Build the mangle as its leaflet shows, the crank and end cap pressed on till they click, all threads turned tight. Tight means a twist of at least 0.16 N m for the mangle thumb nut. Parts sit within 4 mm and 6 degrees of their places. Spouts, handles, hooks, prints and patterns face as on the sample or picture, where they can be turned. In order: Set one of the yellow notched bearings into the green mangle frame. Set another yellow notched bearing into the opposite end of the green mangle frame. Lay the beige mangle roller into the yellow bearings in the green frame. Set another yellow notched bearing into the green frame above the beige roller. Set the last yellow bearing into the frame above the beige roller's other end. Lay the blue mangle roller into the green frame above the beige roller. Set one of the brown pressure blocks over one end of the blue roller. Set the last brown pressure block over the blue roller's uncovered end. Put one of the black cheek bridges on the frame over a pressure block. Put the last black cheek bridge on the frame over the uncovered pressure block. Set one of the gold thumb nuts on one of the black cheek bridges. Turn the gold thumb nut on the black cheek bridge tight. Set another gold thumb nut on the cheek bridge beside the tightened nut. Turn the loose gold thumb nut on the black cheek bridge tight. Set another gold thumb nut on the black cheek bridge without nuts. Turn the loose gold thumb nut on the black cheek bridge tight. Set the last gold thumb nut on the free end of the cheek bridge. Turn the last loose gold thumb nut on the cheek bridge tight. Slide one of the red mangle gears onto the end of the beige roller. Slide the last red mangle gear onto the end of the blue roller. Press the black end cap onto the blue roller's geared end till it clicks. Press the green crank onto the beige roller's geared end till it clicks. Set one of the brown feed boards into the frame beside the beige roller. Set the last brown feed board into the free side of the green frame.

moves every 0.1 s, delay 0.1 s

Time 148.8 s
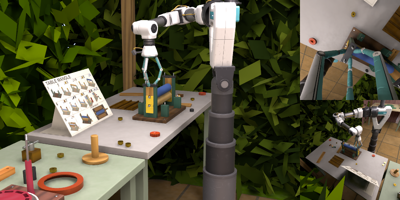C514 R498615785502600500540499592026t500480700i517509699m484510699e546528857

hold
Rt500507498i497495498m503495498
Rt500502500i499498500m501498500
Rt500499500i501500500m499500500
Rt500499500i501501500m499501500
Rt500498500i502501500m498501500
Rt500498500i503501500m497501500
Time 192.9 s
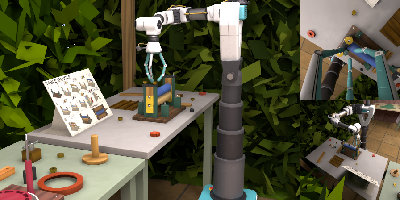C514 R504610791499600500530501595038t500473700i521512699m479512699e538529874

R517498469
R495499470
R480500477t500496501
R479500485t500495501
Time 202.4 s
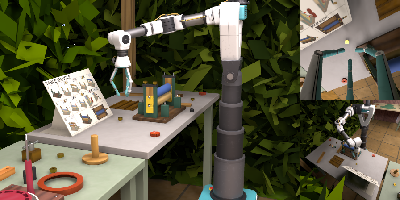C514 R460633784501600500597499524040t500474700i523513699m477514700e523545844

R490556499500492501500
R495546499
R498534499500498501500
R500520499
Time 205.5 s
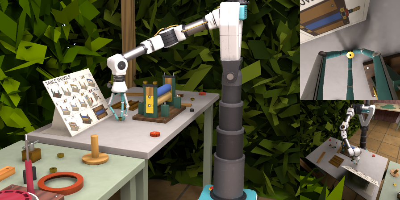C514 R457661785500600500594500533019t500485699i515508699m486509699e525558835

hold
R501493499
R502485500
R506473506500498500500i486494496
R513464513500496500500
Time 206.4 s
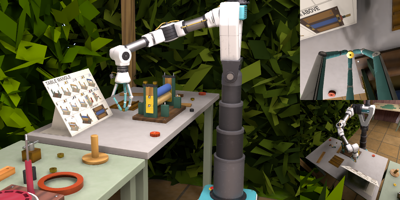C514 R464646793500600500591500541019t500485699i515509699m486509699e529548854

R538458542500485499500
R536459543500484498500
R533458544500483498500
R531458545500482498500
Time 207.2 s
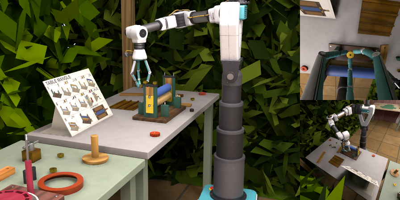C514 R488618824502600500569499572019t500485699i515509699m486509699e550533886

R544462538500488499500
R546463536500489498500e548479532
R548464535500490498500
R548465534500490499500
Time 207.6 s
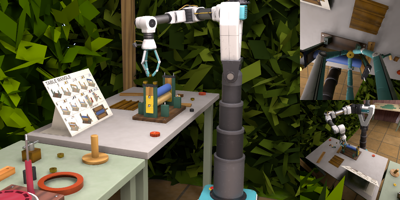C514 R502606837502600500559499581019t500485699i515509699m486509699e566526897

R545467531500491499500
R539473527500492499500
R529486520501494499500
R520500513501496499500
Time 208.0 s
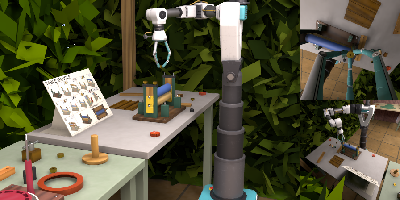C514 R515598846502600500551499586019t500485699i515509699m486509699e581522904

R511506506
R505506502500499499500
hold
hold
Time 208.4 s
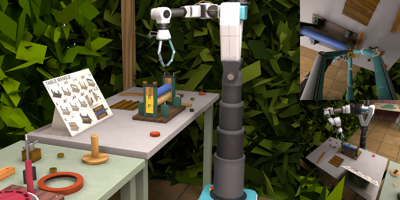C514 R518599849503600500549498587019t500485699i515509699m486509699e584523905

hold
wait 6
R501503499501499501500
R501509499502499502500
R502516499
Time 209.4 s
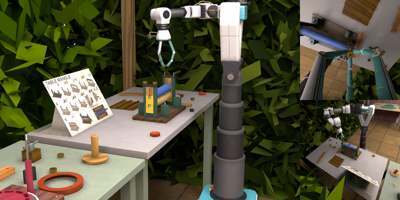C514 R518600849503600500549498587019t500485699i515509699m486509699e584524905

R501520498
R501518499
R501515498
R501511499
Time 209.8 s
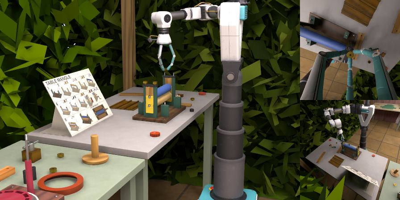C514 R518606849502600502548498588019t500485699i515509699m486509699e584526905

R501509498
R501508498t500509497i486493494m515491494
R500507498
R500504499
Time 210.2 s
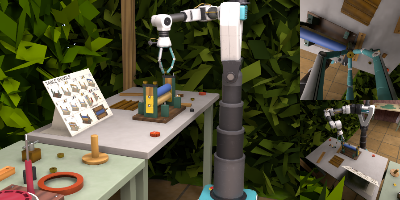C514 R518610849502600502548498588019t500485699i514509699m485508699e584527905

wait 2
Rt500507499i490495497m512494496
Rt500502500i496498499m504498499
Rt500499500i501500500m499500500
R501500498t500499499i501501500m499501500
Rt500498500i501501500m499501500
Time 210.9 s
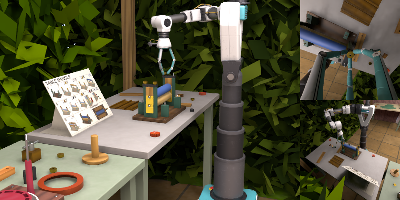C514 R518611849502600502548498588023t500484699i516510699m484509700e584527905

Rt500498500i502501500m498501500
Rt500493500i505503500m495503500
Ri506503500
Rt500495500i504501500
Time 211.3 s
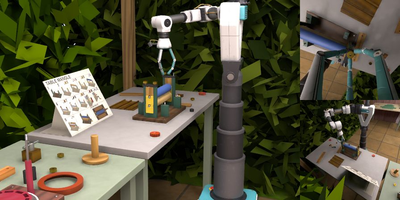C514 R518611849502600502548498588034t500478699i520512699m480512700e584528905

Ri501500501
R501498499
R502496503499500501500i499500500
R503493507498500502500
R499494515
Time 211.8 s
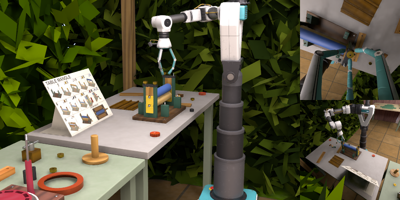C514 R519610850501600501548499588036t500476699i521512699m479512700e586527905

R496496521e516496504
R501498526
R511499525t500502500
R524499513
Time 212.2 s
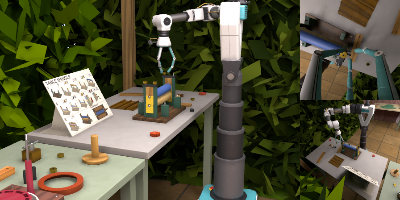C514 R519609859500600500548500587038t500472700i521512699m479512700e592526907

R531499497t500505499
R525500478
R512499466t500501500
R490499472t500498501
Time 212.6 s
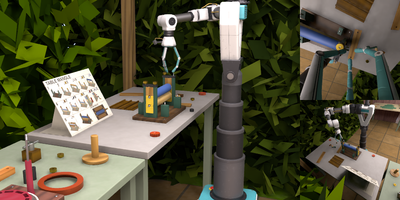C514 R526609855499600500549501587033t500480698i521512699m479512700e596526908

R475500484t500496501
R473500502t500496501
R478499517t500496501
R494500527t500499500
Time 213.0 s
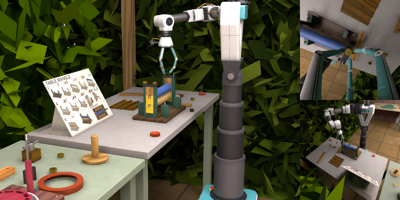C514 R518609853500600500548500588037t500474700i521512699m479512700e588527906

R511500527
R526499513t500501500
R532499497t500505499e527495505
R525499478e509497502
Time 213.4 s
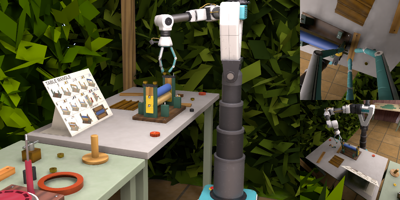C514 R521610860499600500550501587038t500474700i521512699m479512700e596527908

R515499465t500504499
R491498470
R475500483t500497501
R472500501t500494501
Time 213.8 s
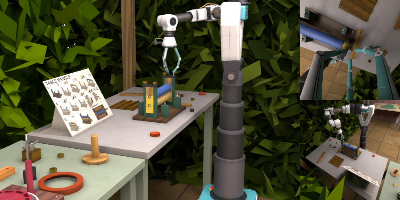C514 R523609851500600500548500588033t500481698i521512699m479512700e591526907

R476500517t500493502
R493501527
R511500527
R526499513t500502499
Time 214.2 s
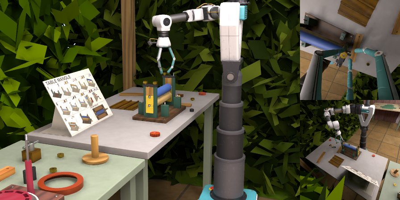C514 R518610858500600500548500588039t500472701i521512699m479512700e592527907

R531499496t500504499
R524499477t500506498
R511498466t500499500
R489497471
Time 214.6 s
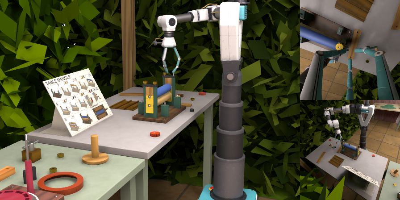C514 R526610856500600500549501587034t500479698i521512699m479512700e596527908

R475499483t500496501e474499495
R472499501t500494502e483499496
R476499516t500495502e496498499
R493500526t500499501e514498503
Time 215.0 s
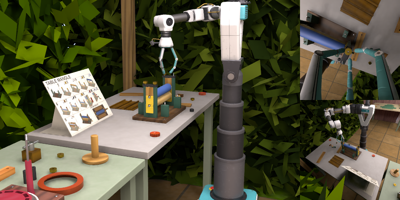C514 R518610853500600500548500588038t500473700i521512699m479512700e588527906

R511499527t500501500
R525498513t500502499
R531498496t500504499
R524499477t500507498
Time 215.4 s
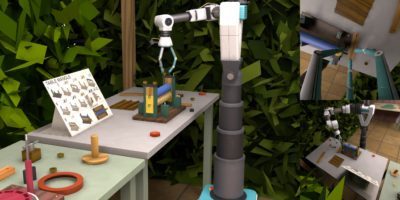C514 R522610860499600500549500587035t500477699i521512699m479512700e596526908

R511498466
R489499471
R475500484t500497501
R473499501t500495501
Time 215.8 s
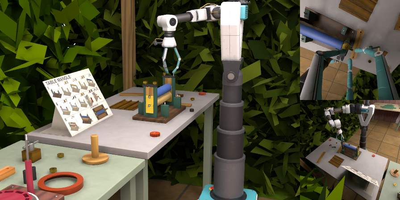C514 R524610851501600500548500588032t500481698i521512699m479512700e591527907

R475498517t500493502
R491500527
R510500527
R526499513t500501500
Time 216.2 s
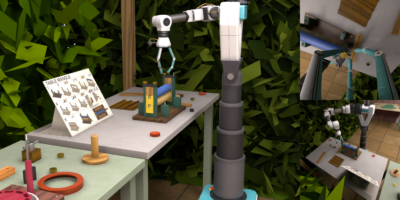C514 R518610858500600500548500588038t500473700i521512699m479512700e592527907

R532498496t500503499
R524499478
R516499464t500507498e489499498
R493497469t500498501
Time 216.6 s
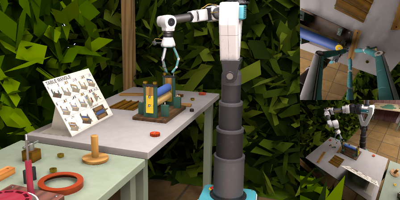C514 R526610856499600500549501587034t500480698i521512699m479512700e596527908

R476499480t500497501
R474499489t500494502
R478498493t500486504
R480498495t500480505
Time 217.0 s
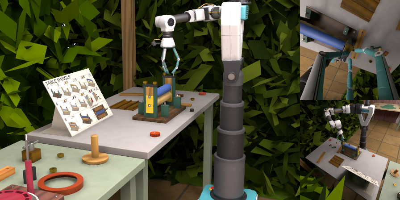C514 R523610850502600500548499588026t500491696i521512699m479512700e588527906

Rt500477505
Rt500482503
Rt500501500
Rt500506499
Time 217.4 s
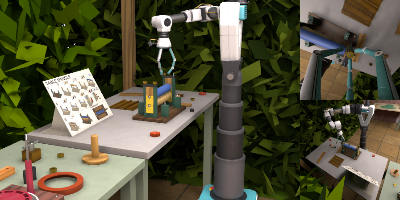C514 R518610849500600500548500588042t500467701i521512699m479512700e586527905

Rt500508499
Rt500504499
R500499499500502500500
R501498499500510500500
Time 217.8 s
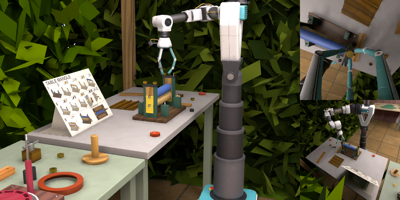C514 R518610850500600500549500587036t500475700i521512699m479512700e586527905

R501499499500517500500
R501501499500516500500
R500504498
hold
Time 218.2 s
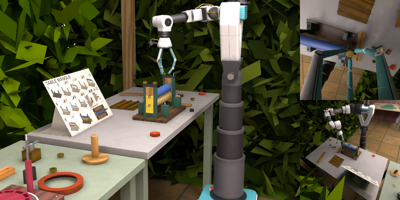C514 R518611850500600500562500579036t500476699i521512699m479512700e586527906

hold
hold
R501499499t500503500i498499500m503498500
Rt500505500i496497500m505497500
Rt500505500
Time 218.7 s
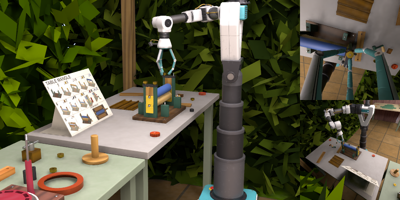C514 R518611850500600500562500578033t500477699i520512699m480512700e586528905

Rt500505500i496498500m505497500
Rt500505500i496498500m504498500
Ri496498500m503498500
Rt500507497i492495497m510494496
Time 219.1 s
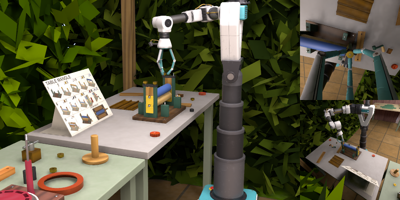C514 R518611850500600500562500578021t500483700i514509699m485509700e586528905

Rt500512495i485491494m517490493
R501499499501504500500t500516493i481489491m522487490
R501499498501519500500t500517494i480489491m522487490
R501498498500537500500t500517494i479489491m524487489
R501498498500552500500t500517494m524486489e503498501
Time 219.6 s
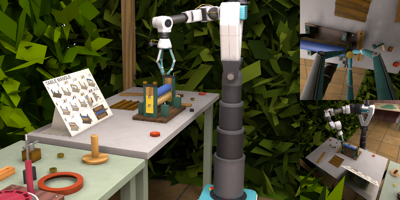C514 R518611850500600500574500567018t500485698i514506698m487509699e586528905

R501498499500555500500i477491491m522484490
R500498499500541500500t500518494i473494490m520480490
R500498500500523500500t500521493i468495488m520476488
R500498500t500523491i463495485m522473486
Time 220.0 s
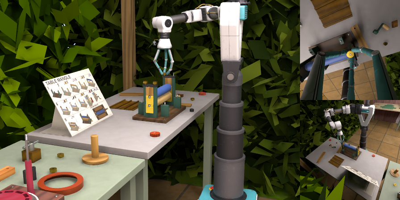C514 R518612849500600499597500523018t500485698i517502698m491512698e586528905

Rt500524490i461495484m523471484
Ri461496484m523470484
Ri460497484m523469484
R501498500501504500500
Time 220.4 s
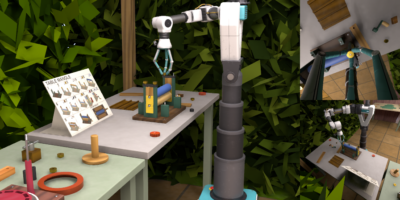C514 R518612849500600499598500522018t500486698i516502698m491512698e586528905

R501498500501512500500t501523491i460498484m522468484
R501498499501515500500
R501498499500512500500t501523491i459499484m522467483
hold
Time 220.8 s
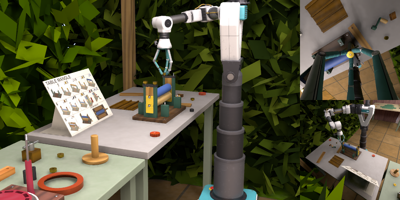C514 R518612849500600500600500510017t500486698i516503698m490511698e586528905

Rt501523491i459501484m522465483
R501498499
Rt501523491i458502484m522465483
hold
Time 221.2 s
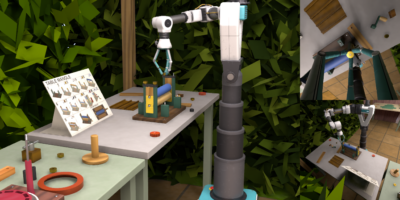C514 R518612850500600500600500508017t500486698i515504698m489510699e586528905

hold
Rt501523491i459501483m523465482
R501497498
hold
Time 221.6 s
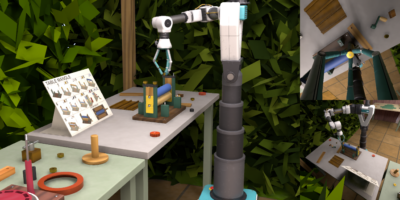C514 R518612850500600500600500509017t500486698i514506698m487509699e586528905

hold
Rt501512496i480496493m515486493
Rt500499500i500499500m501500500
Ri501501500m499500500
Rt500499500i500502500m498500500
